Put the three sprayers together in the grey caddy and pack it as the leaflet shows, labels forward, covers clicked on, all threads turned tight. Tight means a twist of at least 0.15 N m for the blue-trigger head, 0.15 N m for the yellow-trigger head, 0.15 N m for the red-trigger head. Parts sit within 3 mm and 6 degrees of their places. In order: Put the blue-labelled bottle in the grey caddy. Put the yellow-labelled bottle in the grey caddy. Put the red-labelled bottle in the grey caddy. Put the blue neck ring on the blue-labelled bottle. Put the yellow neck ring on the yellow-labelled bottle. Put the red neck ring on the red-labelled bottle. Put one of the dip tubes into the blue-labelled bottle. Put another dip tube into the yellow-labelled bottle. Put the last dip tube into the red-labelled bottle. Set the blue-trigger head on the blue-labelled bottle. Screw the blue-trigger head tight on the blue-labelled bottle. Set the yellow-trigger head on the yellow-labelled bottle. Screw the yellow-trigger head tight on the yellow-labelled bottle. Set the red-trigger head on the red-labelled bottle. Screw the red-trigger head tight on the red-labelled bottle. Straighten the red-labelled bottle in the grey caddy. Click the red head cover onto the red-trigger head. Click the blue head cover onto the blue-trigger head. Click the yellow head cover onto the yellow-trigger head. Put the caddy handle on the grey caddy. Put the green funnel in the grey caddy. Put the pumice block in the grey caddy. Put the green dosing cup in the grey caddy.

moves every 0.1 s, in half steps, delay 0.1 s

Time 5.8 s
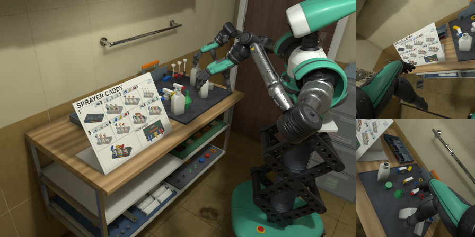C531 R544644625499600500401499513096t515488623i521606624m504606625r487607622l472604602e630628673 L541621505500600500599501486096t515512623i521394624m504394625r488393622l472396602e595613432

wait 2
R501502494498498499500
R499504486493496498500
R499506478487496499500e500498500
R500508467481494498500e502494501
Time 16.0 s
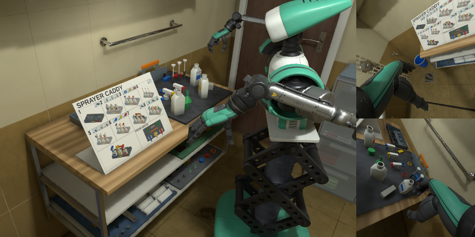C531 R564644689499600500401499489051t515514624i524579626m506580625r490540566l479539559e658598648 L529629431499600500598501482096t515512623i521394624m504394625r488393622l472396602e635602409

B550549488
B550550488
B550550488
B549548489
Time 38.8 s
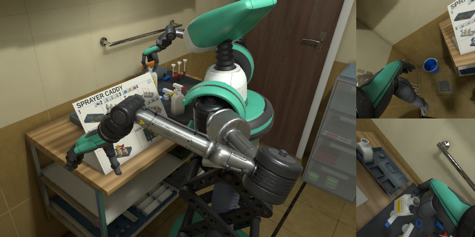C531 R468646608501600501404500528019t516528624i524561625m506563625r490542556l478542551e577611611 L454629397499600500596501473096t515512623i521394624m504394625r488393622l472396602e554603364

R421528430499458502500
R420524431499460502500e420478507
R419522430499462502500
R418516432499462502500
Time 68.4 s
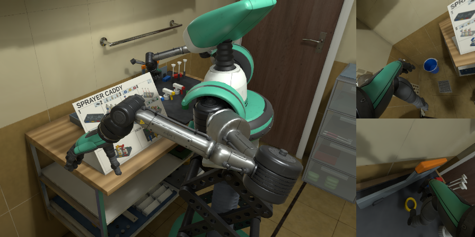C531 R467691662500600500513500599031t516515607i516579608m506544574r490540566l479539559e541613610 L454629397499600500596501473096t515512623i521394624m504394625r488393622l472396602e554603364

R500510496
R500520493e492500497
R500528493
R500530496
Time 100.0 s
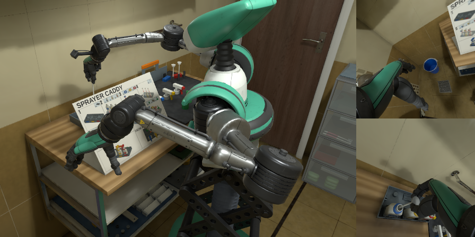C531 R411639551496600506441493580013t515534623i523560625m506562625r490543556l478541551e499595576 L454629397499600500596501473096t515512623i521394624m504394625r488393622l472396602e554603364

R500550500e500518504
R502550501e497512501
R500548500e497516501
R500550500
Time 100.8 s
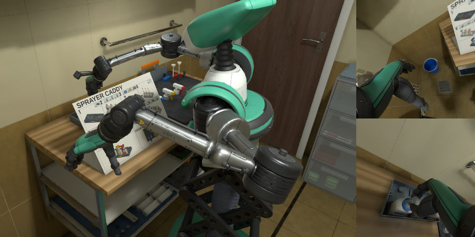C531 R410660551497600506441493580013t515534623i523560625m506562625r490543556l478541551e497604577 L454629397499600500596501473096t515512623i521394624m504394625r488393622l472396602e554603364

R500516500
hold
hold
hold
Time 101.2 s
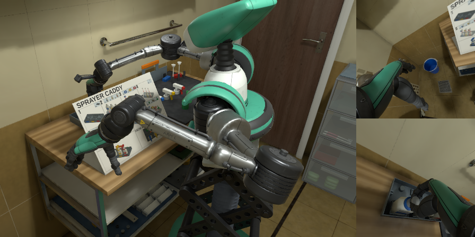C531 R411662551496600506441493580013t515534623i523560625m506562624r490543556l478541551e497606577 L454629397499600500596501473096t515512623i521394624m504394625r488393622l472396602e554603364

R501500498
R503498495
R502500497
R501502498t500510497i499495498
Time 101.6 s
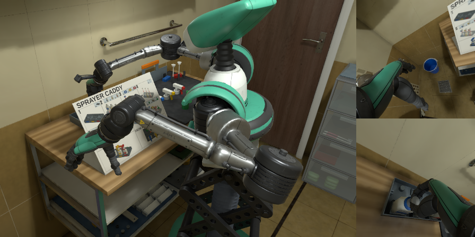C531 R411662550496600506441493580013t515534623i523560625m506562624r490543556l478541551e497606577 L454629397499600500596501473096t515512623i521394624m504394625r488393622l472396602e554603364

R500504500
hold
hold
Rt500505499i500497499m500497499
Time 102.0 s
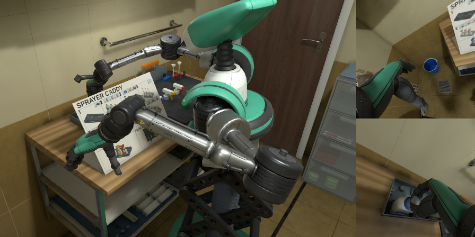C531 R411662550496600506441493580013t515534623i523560624m506562624r490543556l478541551e497606577 L454629397499600500596501473096t515512623i521394624m504394625r488393622l472396602e554603364

R501500498t501500500i500500501m500499500
Rt500499500i500501500m500501500
Rt500499500i500502500m500502500
Rt500499500i500502500m500502500
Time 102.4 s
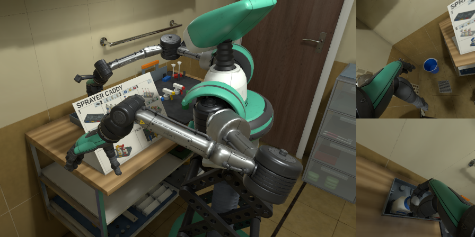C531 R411662550496600506441493580016t516532624i524562625m506563624r490543556l478541551e497606577 L454629397499600500596501473096t515512623i521394624m504394625r488393622l472396602e554603364

R501498503t500498500i500503500m500503500
R506480509t500490500i500509500m500510501r500499504l500500502
R513464520t500486500i500514500m500517500l500499503
R533470549500498500500t500488500m500511500r500498507l501498506e537480549
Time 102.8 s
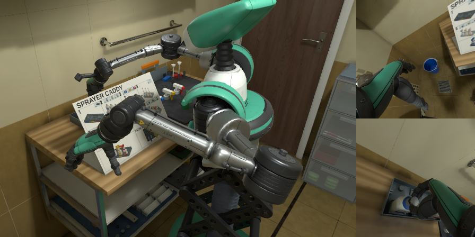C531 R412660551496600506440493580028t515526624i524568625m506570625r490542558l478541552e498605578 L454630397499600500596501473096t515512623i521394624m504394625r488393622l472396602e554603364

R553486578498498499500t500493500m500505500e559484572
R564496594498498499500r500500504l500500503e574494582
R564498594498496499500r500500502l500500502e580498576
R564500594r500500502l500500502e582502568
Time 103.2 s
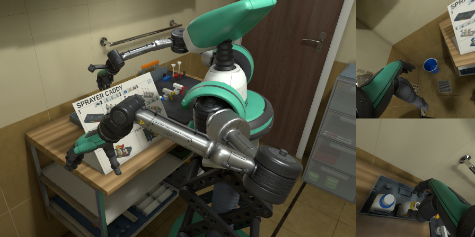C531 R422657567496600506439493579046t515517624i524577625m506578625r490541564l478540557e508602591 L454629398499600500596501473096t515512623i521394624m504394625r488393622l472396602e554603364

R562498593498498499500e583504559
R563500591497498498500r500500502e587506552
R563498591e592504546
R564496594498496499500
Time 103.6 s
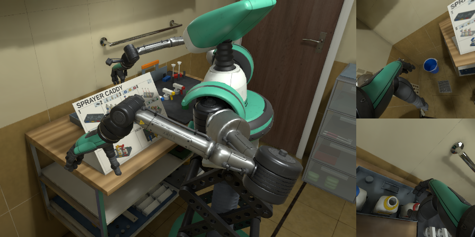C531 R435657587497600504438495578047t515516624i524577625m506578625r490541566l478540559e527603604 L454629397499600500596501473096t515512623i521394624m504394625r488393622l472396602e554603364

R565500592
R565498592499498497500
R563498591499498497500
R562498593498498499500
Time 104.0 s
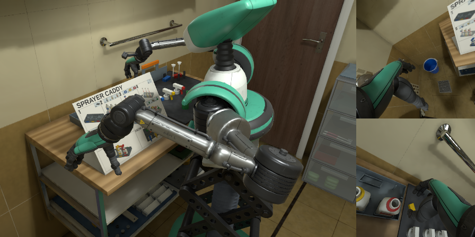C531 R449657607498600504436496577047t515516624i524577625m506578625r490541566l478540559e546606611 L454629398499600500596501473096t515512623i521394624m504394625r488393622l472396602e554602364

R562500593498498499500
R565500592498498499500
R565498592498496499500
R563496591
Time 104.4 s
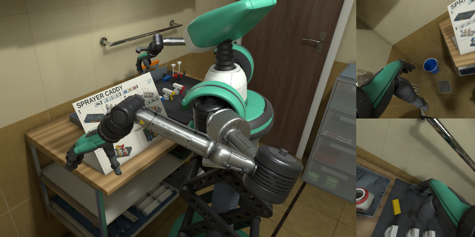C531 R462656626498600502434497575047t515516624i524577625m506578625r490541566l478540559e563609613 L454629398499600500596501473096t515512623i521394624m504394625r488393622l472396602e554602364

R562498593500498500500
R562498593500498500500
R565500592498498499500
R563498591498498499500
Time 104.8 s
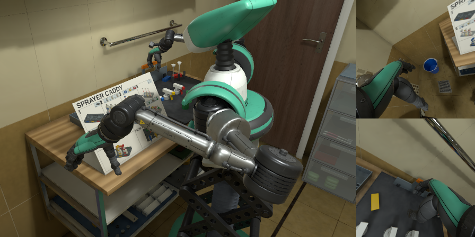C531 R475656646498600502433498574047t515516624i524577625m506578625r490541566l478540559e576612611 L454629397499600500596501473096t515512623i521394624m504394625r488393622l472396602e554602364

R563498591498496499500e527510491
R562498593e516510493
R562498593500498500500e510508495
R563496591500498500500e502500497
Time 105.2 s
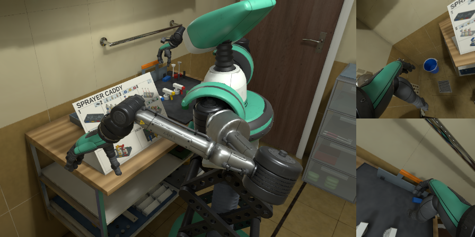C531 R488656666499600500431499573047t515516624i524577625m506578625r490541566l478540559e581614609 L454629398499600500596501473096t515512623i521394624m504394625r488393622l472396602e554603364

R565498592501496498500e493498500
R565498592e485496505
R560500589500498500500
R549502573500498500500
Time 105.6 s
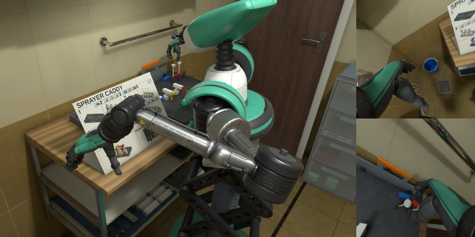C531 R501656685500600500430500571047t515516624i524577625m506578625r490541566l478540559e580613610 L454629397499600500596501473096t515512623i521394624m504394625r488393622l472396602e554602364

R535506553
R520510529
R508512510
hold
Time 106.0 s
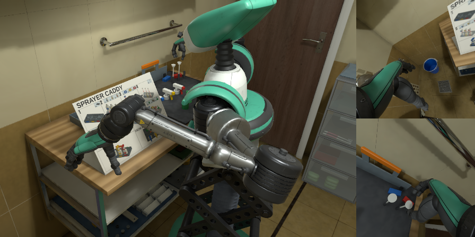C531 R508657695500600500429500571047t515516624i524577625m506578625r490541566l478540559e576612611 L454629398499600500596501473096t515512623i521394624m504394625r488393622l472396602e554602364

R500502500500500500500
R498500499
hold
hold
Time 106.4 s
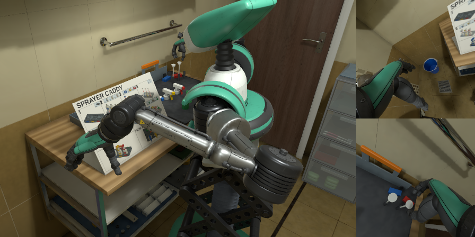C531 R507658695500600500429500570047t515516624i524577625m506578625r490541566l478540559e576612611 L454629397499600500596501473096t515512623i521394624m504394625r488393622l472396602e554602364

hold
R501508498t500505500i500496500m500496500
R502520497
R502528497i500496500m500496500
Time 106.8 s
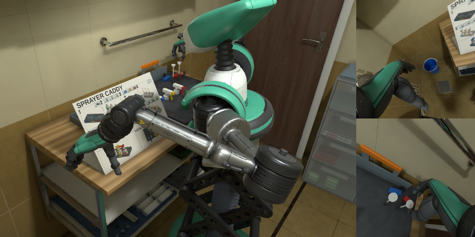C531 R508659695500600500429500571043t515518624i524575625m506576625r490541566l478540559e576612611 L454629397499600500596501473096t515512623i521394624m504394625r488393622l472396602e554602364

R501528498t499500500i500501500m501500500
R501526498t500504500i500498500m500498500r500500499
R500520500t500501500i500499500r500499500
R500510500t500502500m500499500
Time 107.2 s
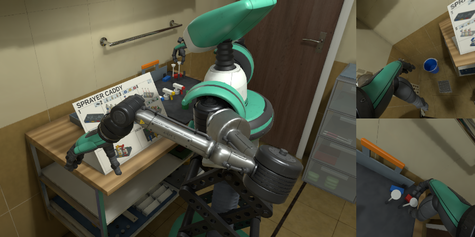C531 R508665694500600500429500570037t515522624i524573625m506574625r490541566l478540559e577613611 L454629398499600500596501473096t515512623i521394624m504394625r488393622l472396602e554602364

Rt500507499i500496500m500496500r500500498l501500499
R500500500t500501500i500500501m500500501r500501500l501499501
Rt500505499i500497500m500497500r500500499l501500500
Rt500496501i500501500m500501500r500500501l500500501
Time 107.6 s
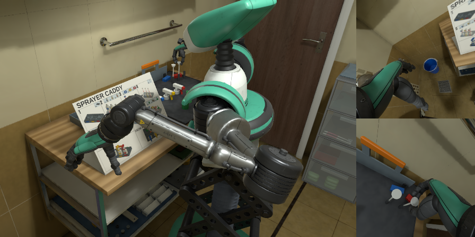C531 R508666694500600500429500571031t515526624i524571626m506571625r490541565l479539559e576613611 L454629397499600500596501473096t515512623i521394624m504394625r488393622l472396602e554602364

Rt500500501i500496500m500497500
Rt500505501i500492500m500492500
Rt500510500i500489500m500488500
Rt500504499i500498499m500499499
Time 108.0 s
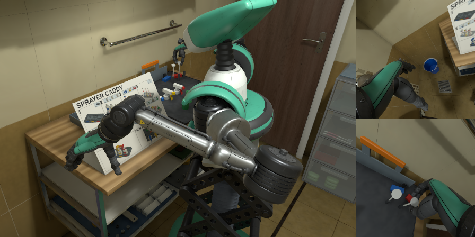C531 R508666694500600500429500571023t515528625i524565626m506566625r490540566l479539560e576613611 L454629397499600500596501473096t515512623i521394624m504394625r488393622l472396602e554602364

Rt500508498i499497499m500498499r500500498l500500498
Rt501513496i499495498m500496498r500500497
Rt501513496m500494498l501500497
Ri499494498r500500497
